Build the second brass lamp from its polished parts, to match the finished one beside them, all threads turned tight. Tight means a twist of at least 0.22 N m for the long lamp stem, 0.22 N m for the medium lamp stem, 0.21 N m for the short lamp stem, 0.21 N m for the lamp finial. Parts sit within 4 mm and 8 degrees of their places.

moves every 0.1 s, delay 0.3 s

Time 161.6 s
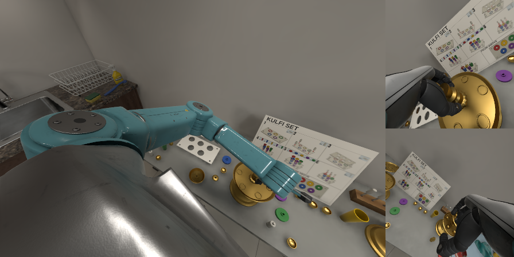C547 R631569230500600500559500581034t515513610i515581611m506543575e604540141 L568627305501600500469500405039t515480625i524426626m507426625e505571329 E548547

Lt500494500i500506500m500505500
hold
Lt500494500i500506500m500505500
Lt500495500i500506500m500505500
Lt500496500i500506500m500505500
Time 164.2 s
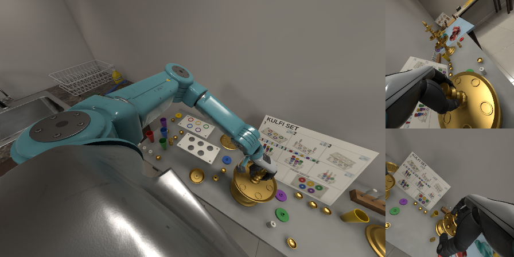C547 R631569230500600500559500581034t515513610i515581611m506543575e604540141 L568627305500600500405500532020t514471624i524437625m506435625e490546346 E548547

L500500500501522501500
L500500500500523501500e493530500
L500500499500523501500t502486496i499506498m500507497e496533497
L500500500500525500500t502484496i499507498m500508497
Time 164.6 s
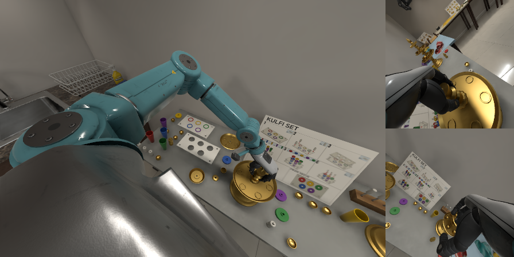C547 R631569230500600500559500581034t515513610i515581611m506543575e604540141 L568627305500600501421500561020t515471624i524438625m506435625e493543345 E548547

L500500500501536500500
L500500499501548501500
L500500499501553501500
L499500499501554500500
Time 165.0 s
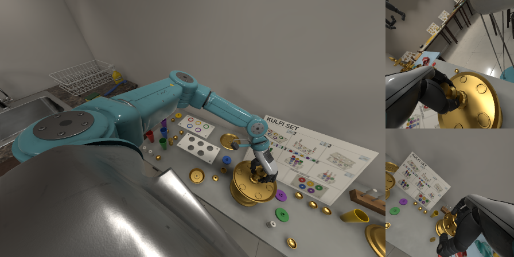C547 R631569230500600500559500581034t515513610i515581611m506543575e604540141 L568627305500600500461500592020t515471624i524437625m506435625e494555342 E548547

L499500499501554500500
L499500499501552500500e543496461
L499500500502546500500
L499500500502538500500
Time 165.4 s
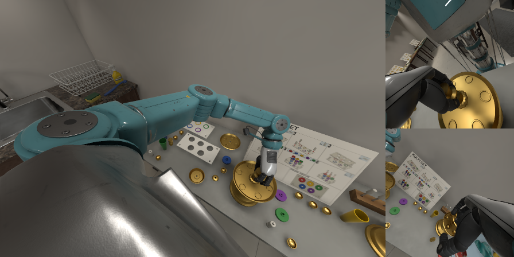C547 R631569230500600500559500581034t515513610i515581611m506543575e604540141 L568627305500600498538501593020t515472624i524438625m506436625e512559329 E548547

L499500500502522500500
hold
hold
L499500500502500500500
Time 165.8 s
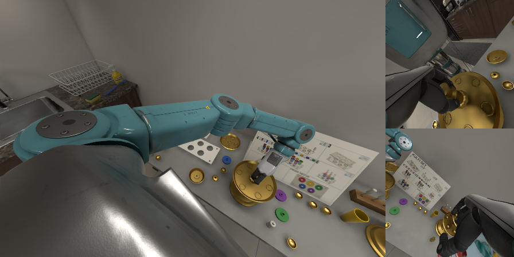C547 R631569230500600500559500581034t515513610i515581611m506543575e604540141 L568627304500600498573501568020t516472624i524438625m506436625e523558317 E548547

Lt500489497i499504499m500505498
Lt500497499i500501499m500501499
Lt500501500i500499500m500499500
Lt500501500i500498500m500498500
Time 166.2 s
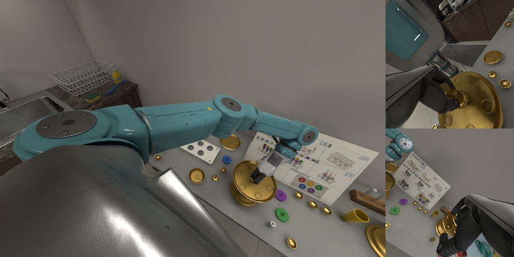C547 R631569230500600500559500581034t515513610i515581611m506543575e604540141 L568627304500600499574501567020t516473624i524438625m506437625e523558316 E548547

Lt500501500i500497500m500497500
Lt500501500i500497500m500497500
Lt500504499i500492500m500493500
Lt500507499i500491500m500492500
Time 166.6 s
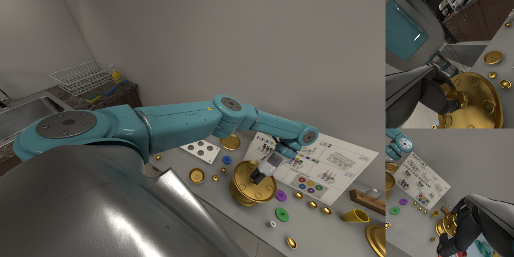C547 R631569230500600500559500581034t515513610i515581611m506543575e604540141 L568627304500600499574500567025t516476625i524436625m506435625e523558317 E548547

Lt500505500
Lt500501500
L501500501500499500500
L500500501500494500500
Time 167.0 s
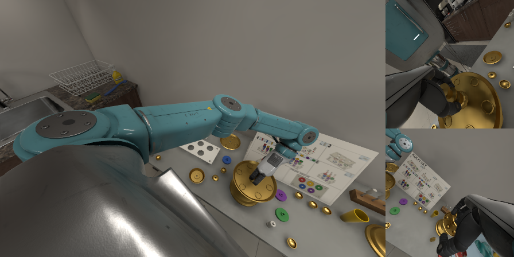C547 R631569230500600500559500581034t515513610i515581611m506543575e604540141 L568627304500600500574500567040t516482624i524427625m506426625e523557317 E548547

L500500500500486500500
L500500500500475500500t499500500
L500500500500464500500
L500500501500453500500e462504537
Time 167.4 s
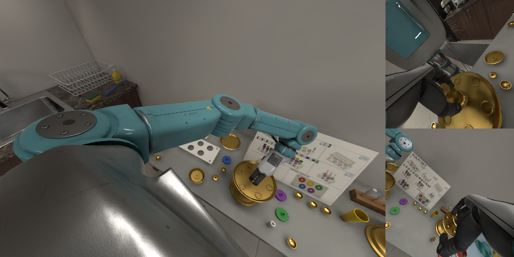C547 R631569230500600500559500581034t515513610i515581611m506543575e604540141 L568627305500600500567500575039t516480624i524426625m506426625e521558319 E548547

L499500501500446499500
L499500500500443499500e450499538
L500500500499444499500
L500499500499450499500e463489523
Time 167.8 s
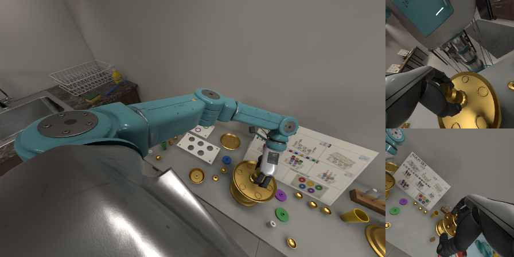C547 R631569230500600500559500581034t515513610i515581611m506543575e604540141 L568627305500600501508499600039t515481624i524426625m506426625e507560333 E548547

L500499499499456499500e479474517
L500500499499461499500e495460511
L500500500499468500500
L500499500499475500500
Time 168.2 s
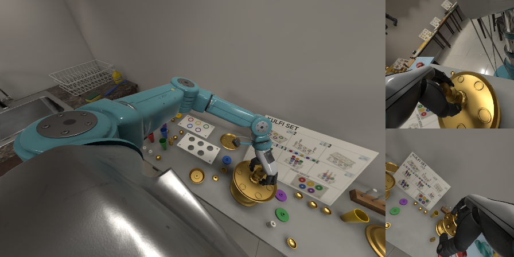C547 R631569230500600500559500581034t515513610i515581611m506543575e604540141 L568627305499600501437499578039t515481624i524426625m506426625e492553344 E548547

L499500499499477500500
L499500499499477500500
L499500500500474500500
L500501500500465500500
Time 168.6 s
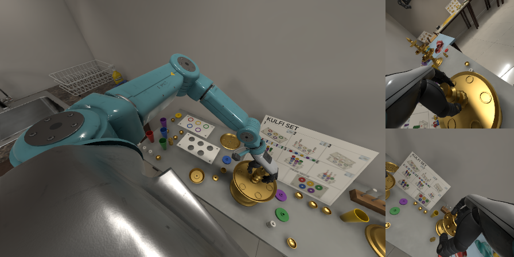C547 R631569230500600500559500581034t515513610i515581611m506543575e604540141 L568627305499600500409499542039t515481624i524426625m506426625e493542345 E548547

L501500501500456500500
L502499502501450499500e506533490
L502499501501445499500
L501500500501443500500e529527477
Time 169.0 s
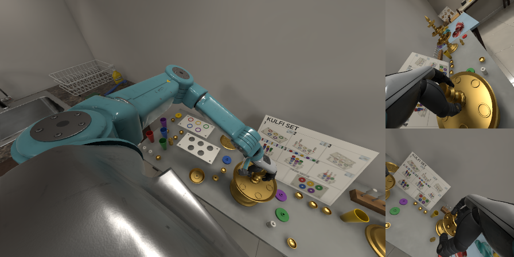C547 R631569230500600500559500581034t515513610i515581611m506543575e604540141 L568627305499600499401499489039t515481624i524426625m506426625e488554345 E548547

L500500500501443500500
L500500499501449500500e533521470
L499501499501457501500
L499501499501473501500
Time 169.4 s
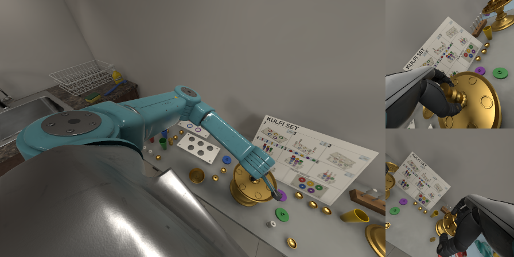C547 R631569230500600500559500581034t515513610i515581611m506543575e604540141 L568627305500600499434500425039t515481624i524426625m506426625e498566336 E548547

hold
hold
hold
Lt500499500m500501500
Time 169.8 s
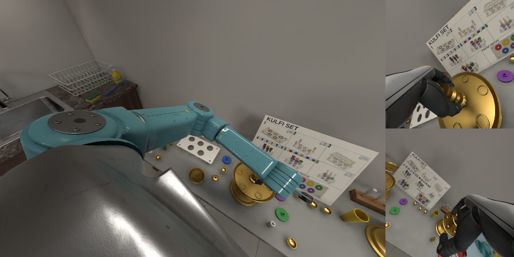C547 R631569230500600500559500581034t515513610i515581611m506543575e604540141 L568627305500600500470500405039t515481624i524426625m506426625e505571329 E548547

Lt500496500i500504500m500505500
Lt500496500
Lt500496500m500505500
Lt500497500i500504500m500505500
Lt500497500m500504500
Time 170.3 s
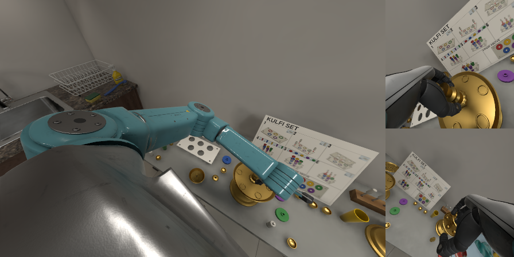C547 R631569230500600500559500581034t515513610i515581611m506543575e604540141 L568627305500600500469500405033t515478624i524429625m506430625e506571328 E548547

Lt500497500i500504500m500505500
Lt500497500i500504500m500505500
Lt500497500m500499500
L500500500t500501500i500504500
